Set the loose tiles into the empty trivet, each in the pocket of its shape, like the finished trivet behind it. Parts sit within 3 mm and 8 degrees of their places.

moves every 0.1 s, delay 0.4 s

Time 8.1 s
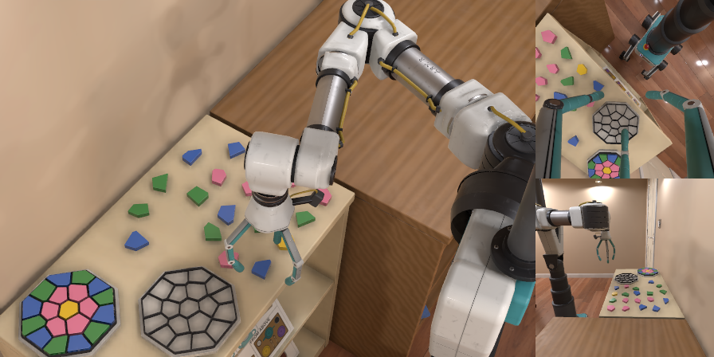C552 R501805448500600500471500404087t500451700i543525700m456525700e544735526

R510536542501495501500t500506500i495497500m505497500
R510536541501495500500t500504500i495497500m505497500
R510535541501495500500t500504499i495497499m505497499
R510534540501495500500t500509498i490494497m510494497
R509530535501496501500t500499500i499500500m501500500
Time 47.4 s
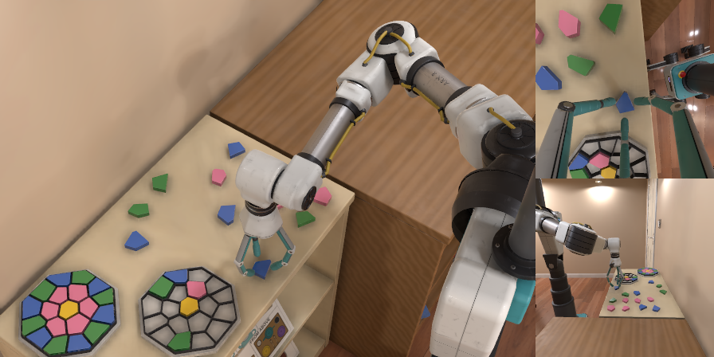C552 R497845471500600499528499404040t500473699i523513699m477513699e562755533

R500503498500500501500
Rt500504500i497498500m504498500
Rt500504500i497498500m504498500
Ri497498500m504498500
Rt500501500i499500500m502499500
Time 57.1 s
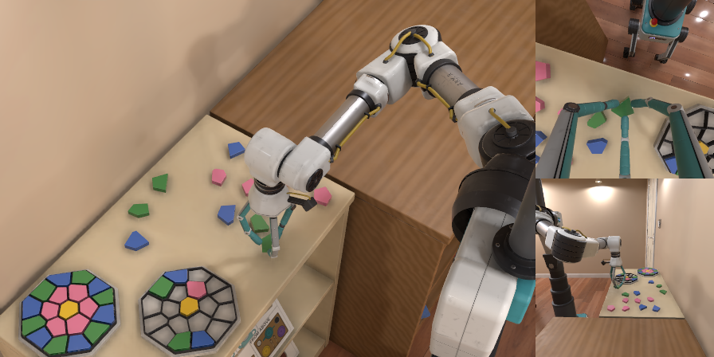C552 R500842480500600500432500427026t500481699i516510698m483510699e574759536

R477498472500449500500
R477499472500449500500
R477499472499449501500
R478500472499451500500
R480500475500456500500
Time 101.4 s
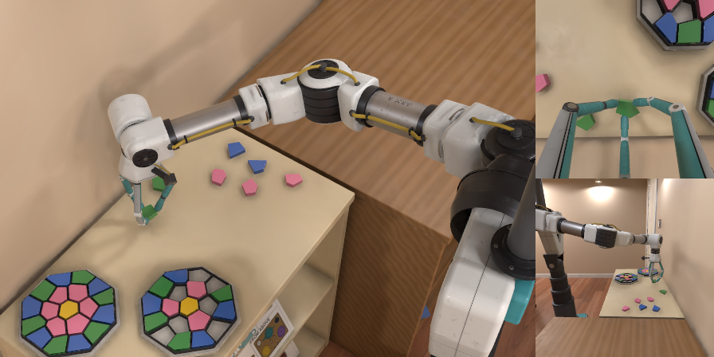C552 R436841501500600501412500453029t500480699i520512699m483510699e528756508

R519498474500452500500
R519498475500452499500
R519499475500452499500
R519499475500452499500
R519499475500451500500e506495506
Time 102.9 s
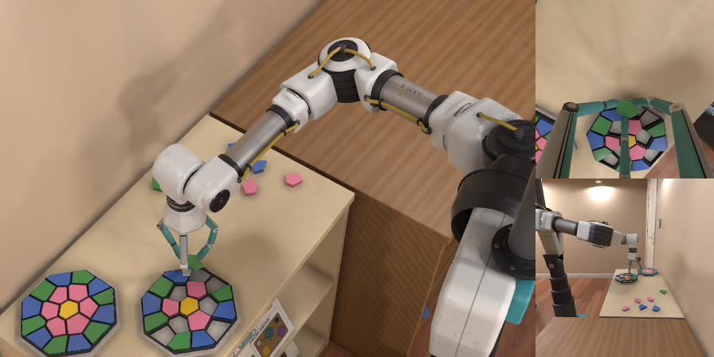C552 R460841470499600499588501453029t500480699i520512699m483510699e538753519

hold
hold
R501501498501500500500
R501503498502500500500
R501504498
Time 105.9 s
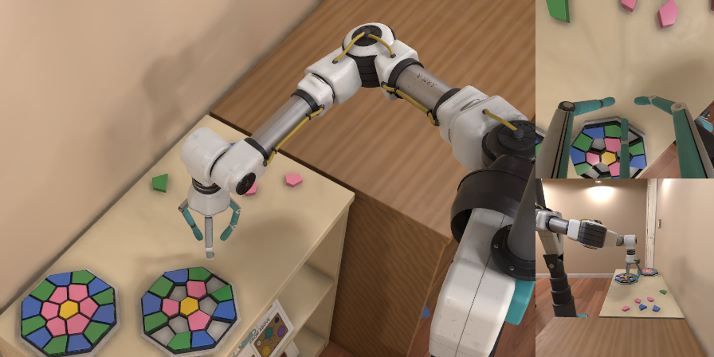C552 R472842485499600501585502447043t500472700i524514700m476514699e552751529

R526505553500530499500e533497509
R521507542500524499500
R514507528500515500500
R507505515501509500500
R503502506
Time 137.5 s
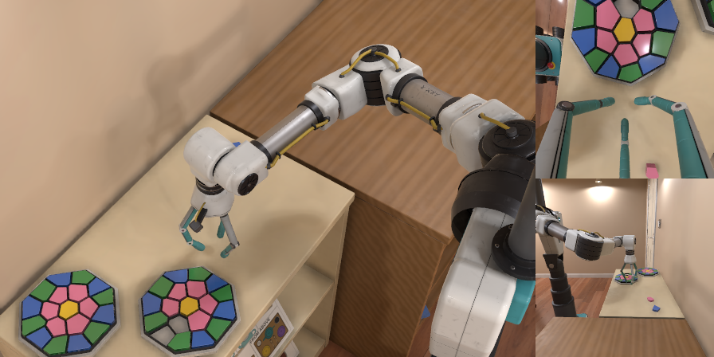C552 R473842484499600499435500576043t500472699i524514699m476514699e555762527

R501505566501494500500
R501506554501495500500
R501506536
R501505520
R500502508
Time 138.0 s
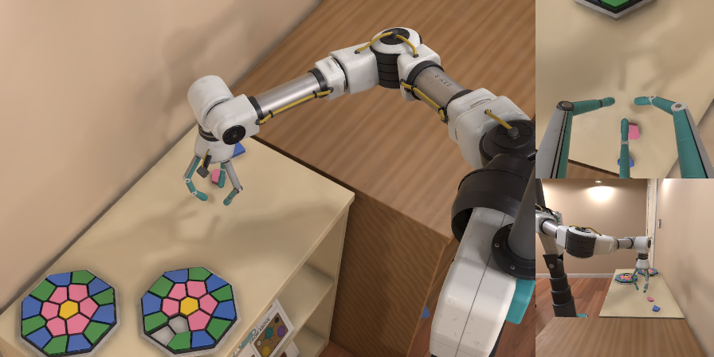C552 R472842517500600499427500569043t500472699i524514699m476514699e563757533

hold
hold
hold
R501503499501498500500
R501507499501497500500
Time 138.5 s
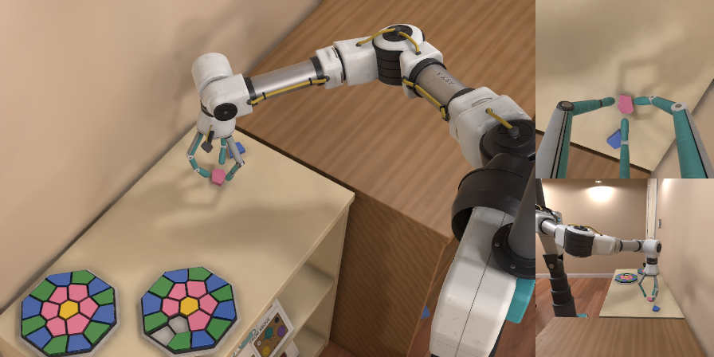C552 R472845534500600499424500565043t500472699i524514699m476514699e564756533

R501510499
R500508499t500501500i498499500m502499500
R500505499t500507500i496498500m504498500
R500502498t500509500
Rt500503500i497498500m504498500
Rt500503500i497498500m504498500
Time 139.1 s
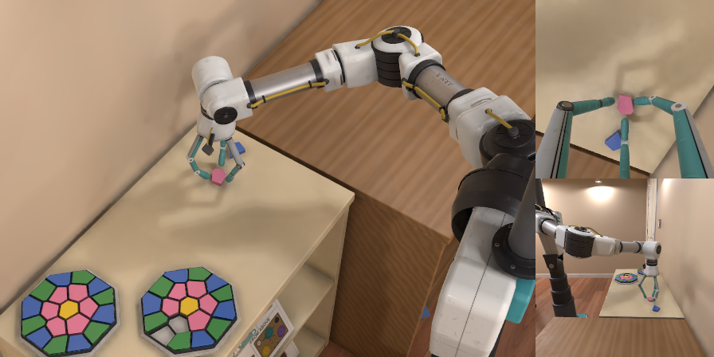C552 R472847534500600500423500563043t500472699i524514699m476514699e563757533

Rt500498500i501500500m504498500
Rt500501500i498499499m502499499
Rt500505499i492496498m507496498
R501498499m506496498
R500492496501499500500t500506499i492495498m507495498
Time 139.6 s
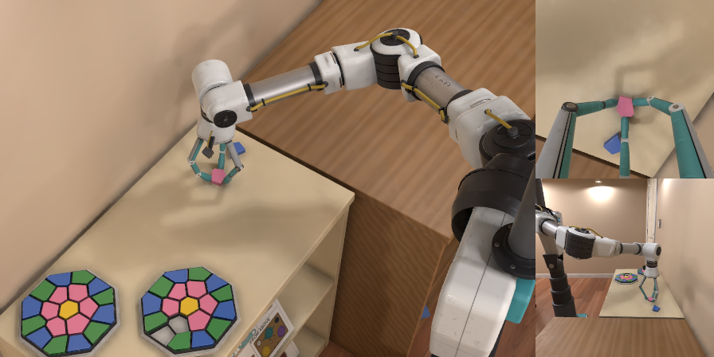C552 R472849534500600500423500563033t500478699i520512699m480512699e563758532

R499486492501498500500t500506498i492494497m508495497
R497480479500496500500m509496497
R495479465500493500500t500507498i491494497
R491483448500490500500e488496496
R489489435500487499500m508495497e481499492
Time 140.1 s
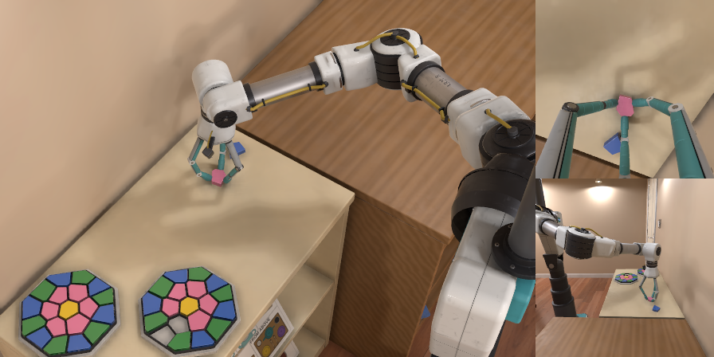C552 R472849534500600500422500563030t500479699i519512699m482510699e563758532

R487494427500486499500i490494497m509495497e476502489
R486497424500485499500i490493497e472507485
R487498424500486500500t500508498e470507483
R487498424500485500500e468507480
R487499424500485500500i489493496e466507477
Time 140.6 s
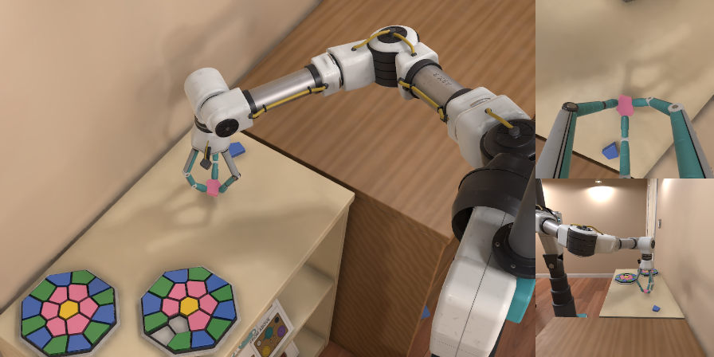C552 R470842518500600501416499554029t500479699i519511699m483510699e560756532

R487499424500485500500m510494497e464507474
R487499424500486500500t500509497i488493496
R487499424500486500500
R487500425500486500500i488492496
R487501427500486500500m511494497
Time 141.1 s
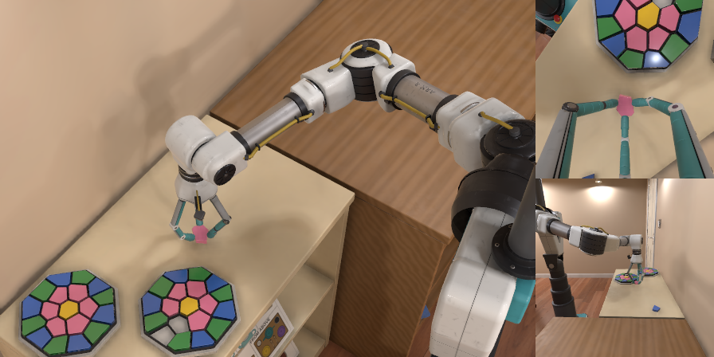C552 R464841486500600501406500534029t500479699i519511699m483510698e547759524

R489501436500487500500i488491496e468503465
R491501447500489500500m511494496
R494500464499493500500
R497500479499496500500
R499500491
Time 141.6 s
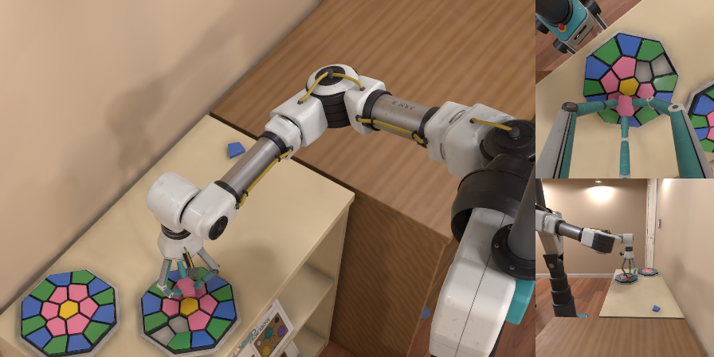C552 R459842453500600502401500513029t500480698i518511699m483510699e531762509

hold
hold
hold
R501500499500501500500
R501502500499502500500
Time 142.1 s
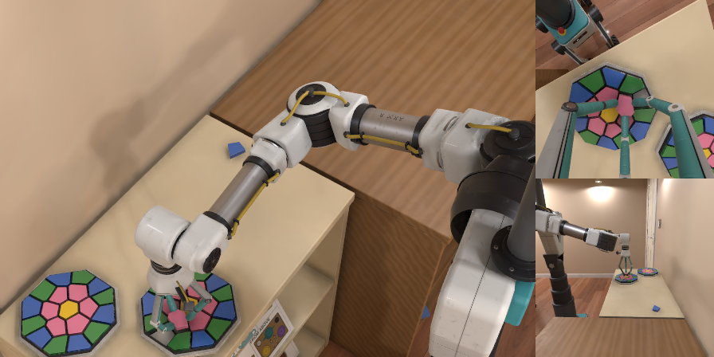C552 R456842438500600501400500503028t500479698i519511699m483510698e523763500

R500503500
R500502500499502499500t500507499i490494497m508495498
R500501499t500502499i497498499m503498499
Rt500499500i501500500m499500500
Rt500499500i501501500m499501500
Rt500498500i502501500m499501500
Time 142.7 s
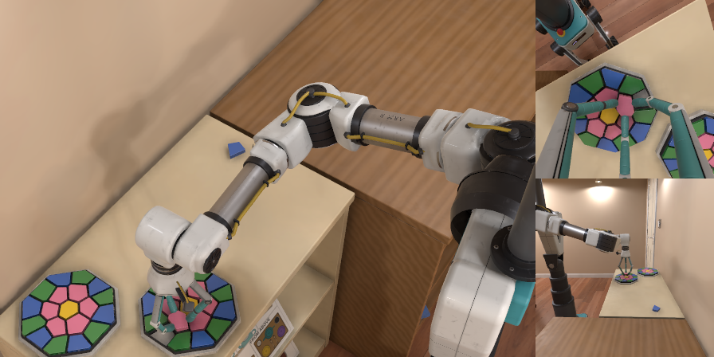C552 R456843438500600500400500504028t500479698i519511699m483510698e524764500

Rm499501500
hold
Rt500499500m497502500
Rt500498500i501501500
Rt500498501m497501501
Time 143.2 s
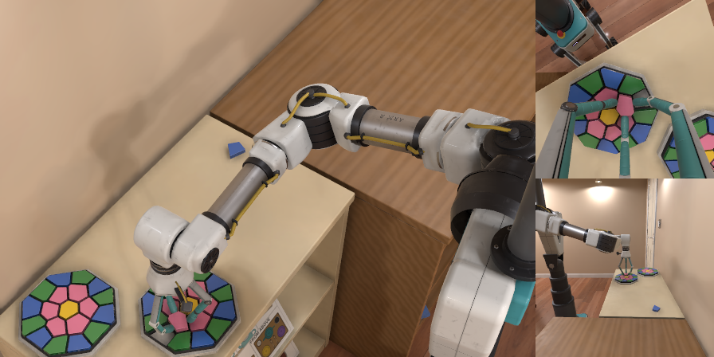C552 R456844438501600499400501505033t500477699i521512699m482511699e524764500

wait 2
R501497502500499501500t500497500i503501500m498501500
R502496506500497501500
R505494518500493500500
R508493530500488500500
R511494547500482500500
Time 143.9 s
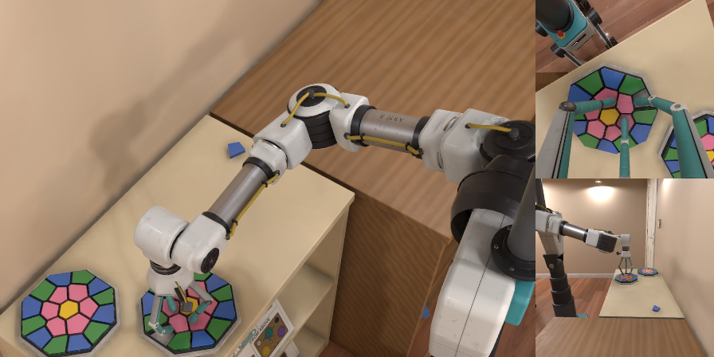C552 R456844438501600500400501505039t500474700i522513699m477513700e524764500

R515496558500477500500e530487537
R517498567500474500500e535485539
R517498570500473500500e537485538
R517498571500473500500e538487535
R517498570500473500500e538488531
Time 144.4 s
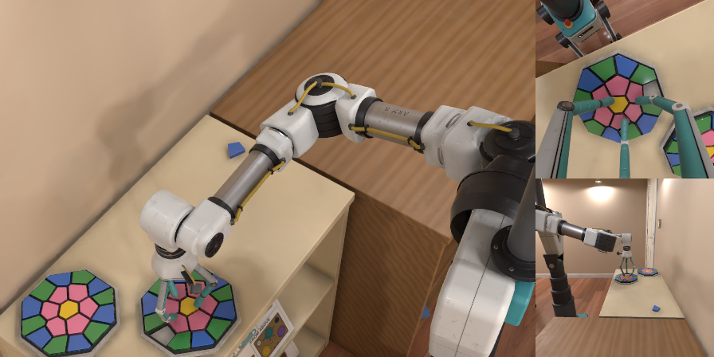C552 R458842448501600499400501492045t500471699i525514699m476514700e528762507

R518499570501472500500e538488528
R517498571501472501500e537488525
R517499571501472500500e536489522
R517498571500472500500e533489519
R518499570501472500500e531490516
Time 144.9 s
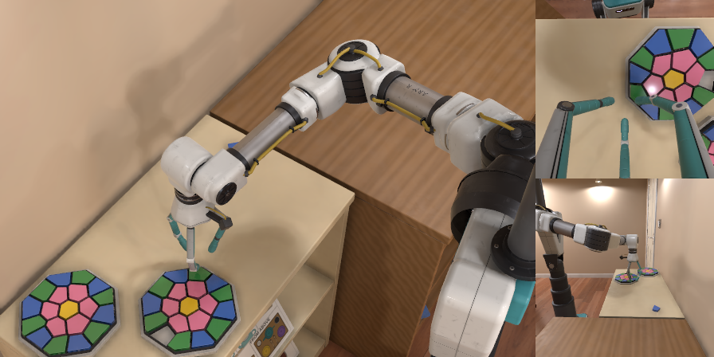C552 R465842478500600499411500455045t500471699i525514699m476514700e544756523

R518499571501472500500
R517499571501472500500
R517498571501473500500
R517500569501473501500
R517502567501474501500
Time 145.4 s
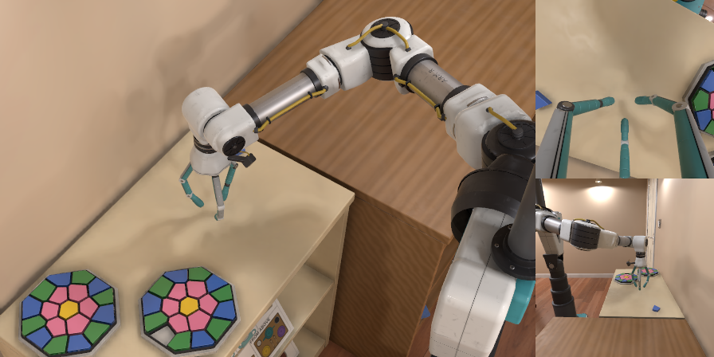C552 R472842509500600499437500422045t500471699i525514699m476514700e559751533

R515505559501476500500e508497503
R511506547501481500500
R508506531501487500500
R505504517501493500500
R503502506
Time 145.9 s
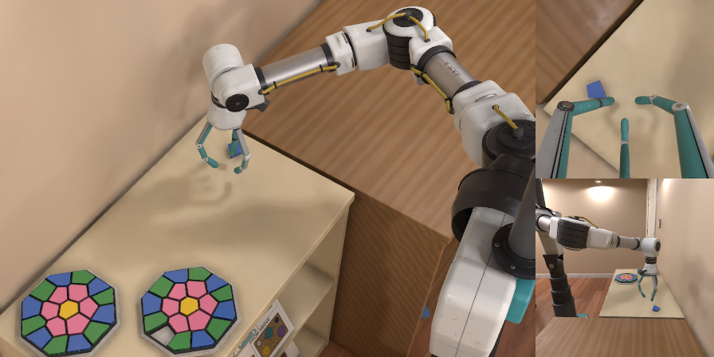C552 R479842540499600500473500404045t500471699i525514699m476514700e569749537

hold
hold
hold
hold
hold
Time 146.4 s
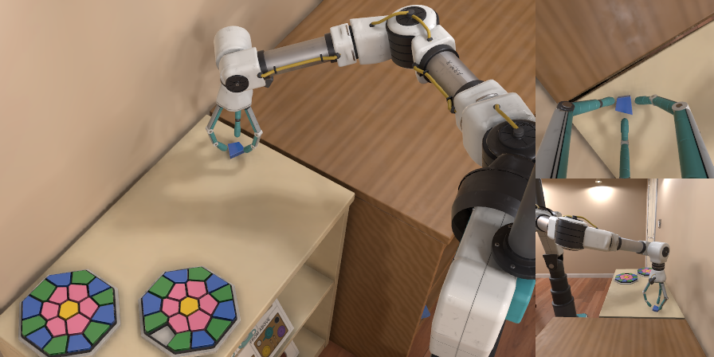C552 R482845555500600500492500400045t500471699i525514699m476514700e570748537

R500502499500499500500
R500506499
R500509499
R500508499t500503500i498499500m503498500
R500505499t500505500i496498500m505497500
hold
R501500499t500505500i496498500m505497500
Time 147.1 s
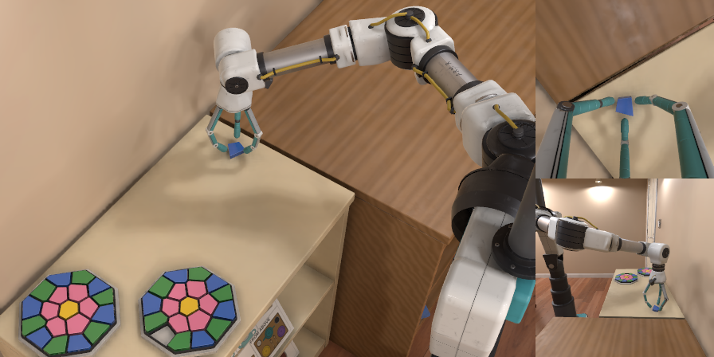C552 R481847555500600500493500400045t500471699i525514699m476514700e570749537

Rt500505500i496498500
R501499498m501500500
Rt500503499i496498499m505497498
Rt500506497i491494497m511494496
Rt500507497m511493496
Rt500507498m510494497
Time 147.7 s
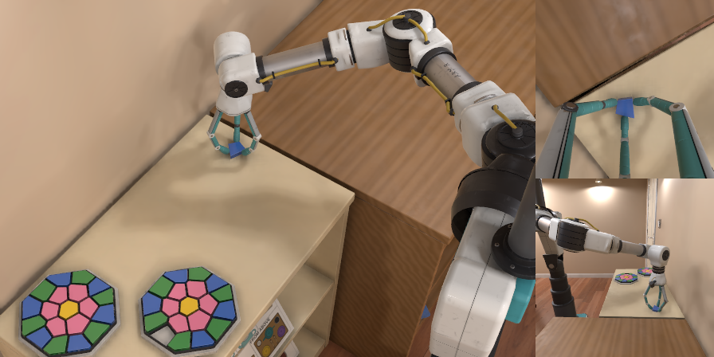C552 R481849555500600500493500400033t500478700i521512699m481511700e569750536

R500495498i491495497
R499489495500501500500
R497482485500504501500
R493478471500508501500
R489480455500512500500
R484485441500516500500e488497497
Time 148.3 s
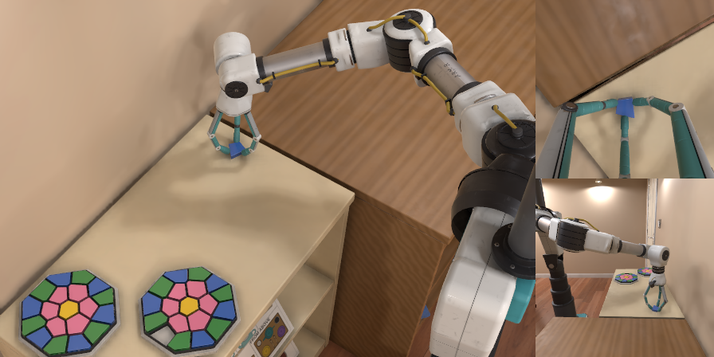C552 R481849555500600500493500400031t500478699i520512699m482510699e569750536

R481491430499519499500e482500494
R480496425499520500500e478503492
R480498424499521500500t500508498i489494497m511494497e474507489
R480499424500521500500t500509498i488493496m512493496e471509487
R480499423500521500500t500510498i487492496m513493496e467509484
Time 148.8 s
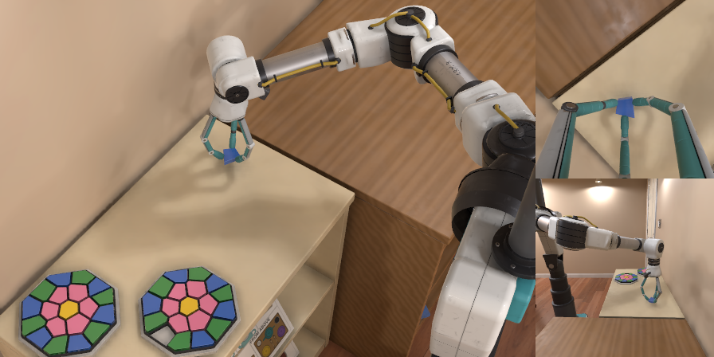C552 R478842542499600500480500402031t500478699i520512699m482510699e569748537

R480499423500521500500
R480498424499521500500
R480498424499521500500t500508498i488493497m511494497
R480498424499521500500t500509498i487492496m512493496
R480499423500521500500t500508498i488493496m510493497e460510469
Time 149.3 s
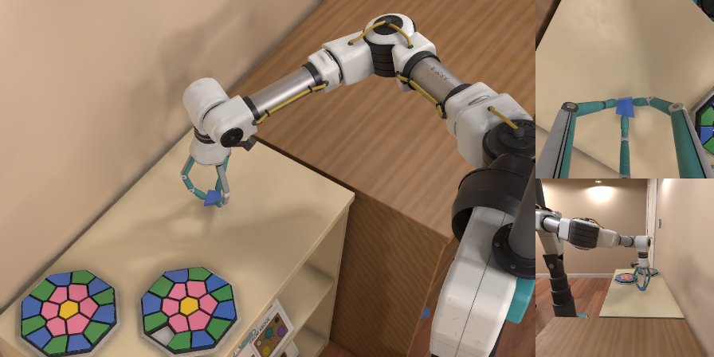C552 R469841509499600501451500413030t500479699i520512699m483510699e557750532

R480499424500521500500t500507498i490494496m509494497e459509466
R480499424500521501500t500506498i490494497m508495497e459509462
R480500425500521501500t500507498m510495497e461511459
R481500425500520501500t500506498i491494497m509495497e462511455
R482500430500519500500e466510455
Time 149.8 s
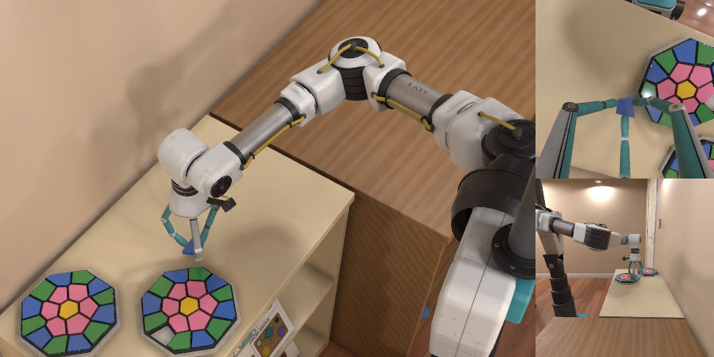C552 R461841476500600500427500432030t500479699i520512699m483510699e541755521

R484501439500516500500e472509458
R488501455500513501500e480507468
R493501471499508501500
R497500486
hold
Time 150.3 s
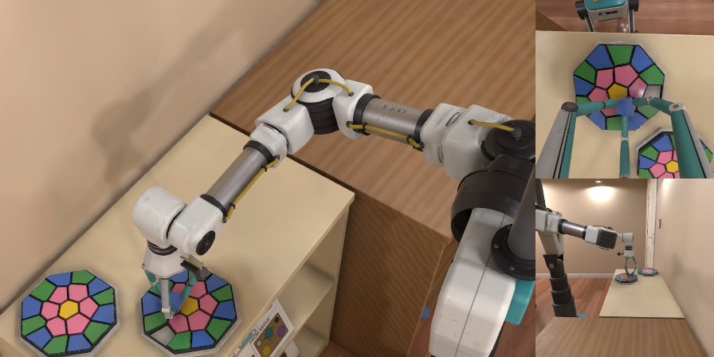C552 R453841444500600501410500457031t500478699i520511699m483510699e524759502

R500499498
hold
R501499499501500500500
hold
hold
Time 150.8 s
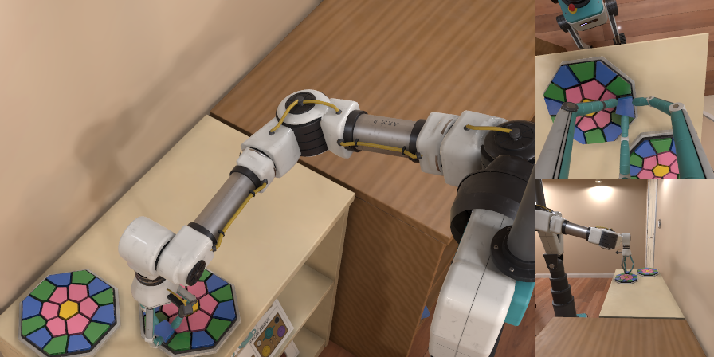C552 R449842432499600500405499469031t500478699i520511699m483510699e518761493

hold
R500501498500502500500
R500503498501503499500
R500504498501503499500
R500504499501502499500t500505499i493496498m506496498
Rt500502500i497499500m502499500
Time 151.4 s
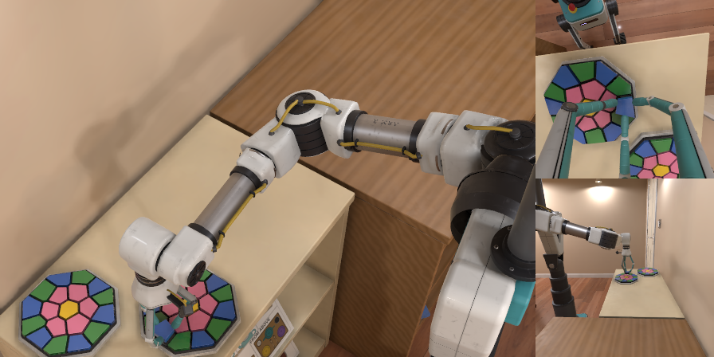C552 R449842432499600501405499469031t500478699i520511699m483510699e518761493

Rt500499500i501500500m499500500
Rt500499500i501501500m499501500
Rt500498500i502501500m499501500
Rt500498500m498501500
Rm497502500
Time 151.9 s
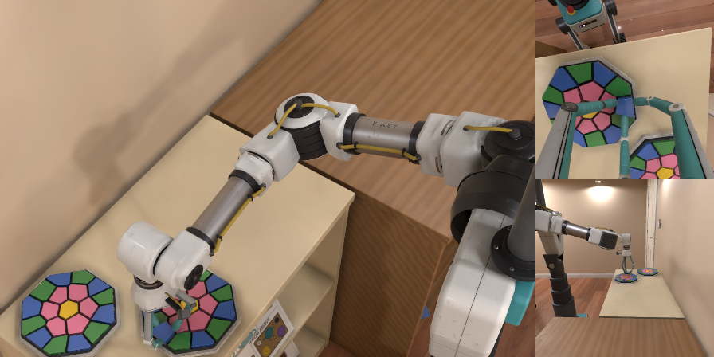C552 R449844432500600501404501472032t500478699i521512699m482510700e518762491

Rm496502500
Rt500499500
hold
hold
R501498499
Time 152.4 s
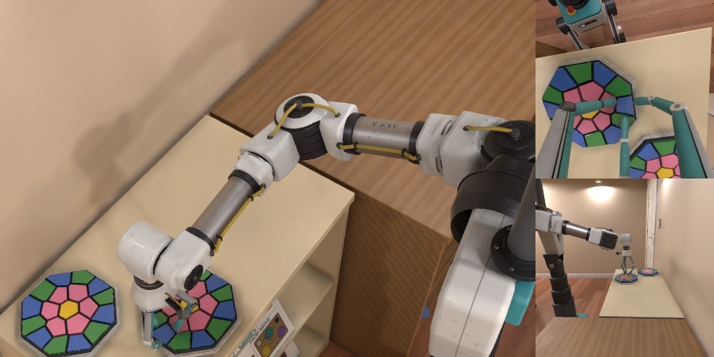C552 R449844432500600501404501472038t500475699i523513699m479512700e518762491

R501495499
R500492498
R500489498
R499490498t500499500
R497490499t500497500i503502500m498501500
R490485499t500491500i507505500m493504500
R483477499t500487500i512507500m488507500
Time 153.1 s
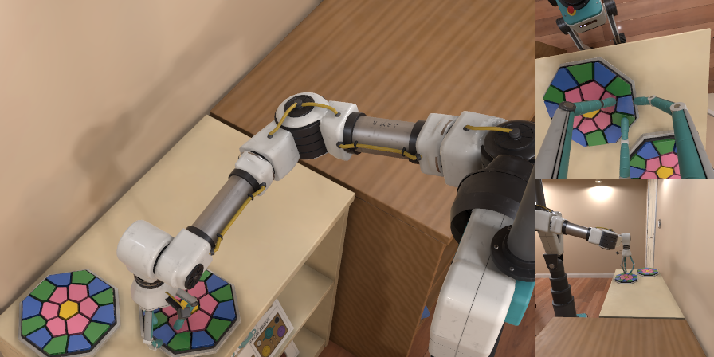C552 R449843432500600501404501472040t500474699i523513699m477513700e518762492

R474467498t500484500i514508500m485508500
R469460497499500500500t500483500i515509500m485509500
R464454497499500501500t500483500i515509500m485509500
R464454497t500483500i515509500m485509500
R468458497t500483500i515509500m485509500e484472476
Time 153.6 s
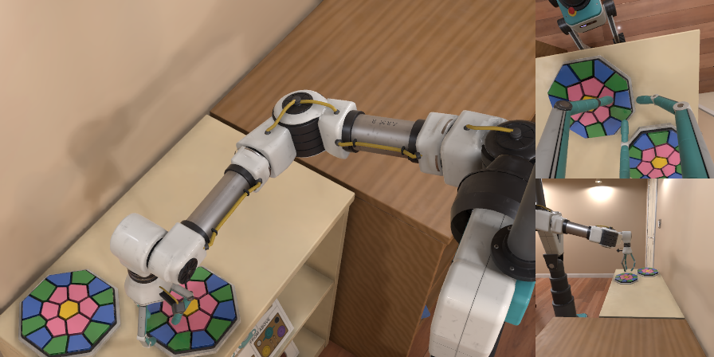C552 R446837432500600501404501472056t500465699i530517700m470517700e516759490

R474465497t500483500i515509500m485509500
R483476498t500483500i515509500m485509500
R491486499t500484500i515508499m485509499
R497494499t500484500i515508499m485508499
Rt500486501i515508500m485508500
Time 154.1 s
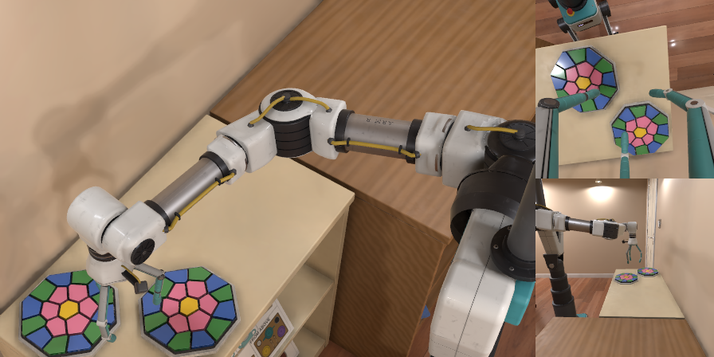C552 R432820431500600500404500472112t500437699i554531700m446531700e509748481

Rt500489500
hold
hold
hold
hold
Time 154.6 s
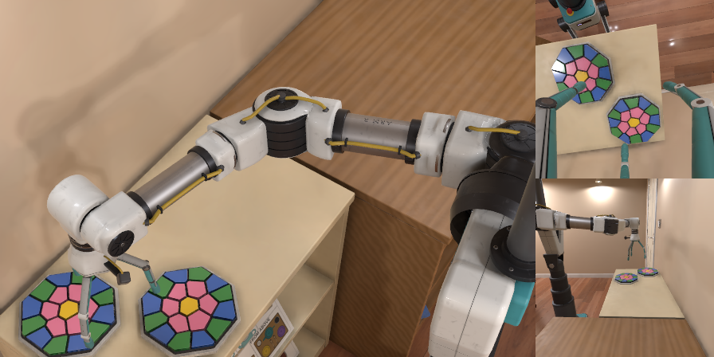C552 R427813431500600500404500472169t500409700i579545699m421546699e507744477

hold
hold
hold
hold
hold
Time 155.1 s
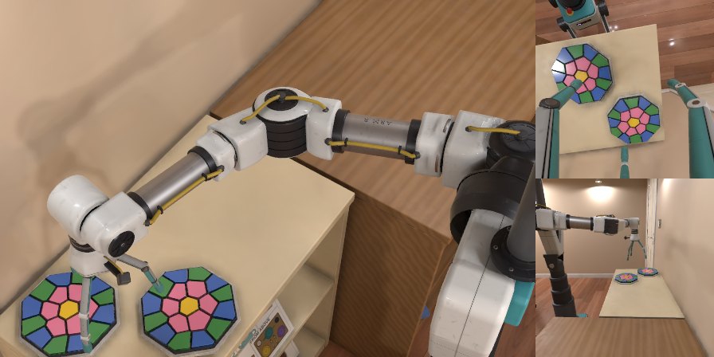C552 R427813430500600500404500472175t500404700i583548700m416548700e507744477

hold
hold
hold
hold
hold
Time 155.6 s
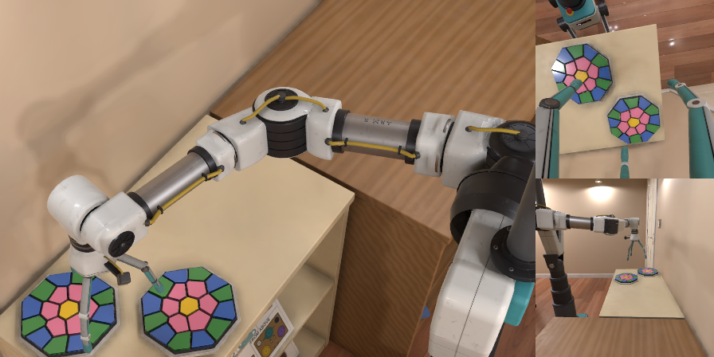C552 R427813430500600500404500472175t500404700i583548700m416548700e507744477

done
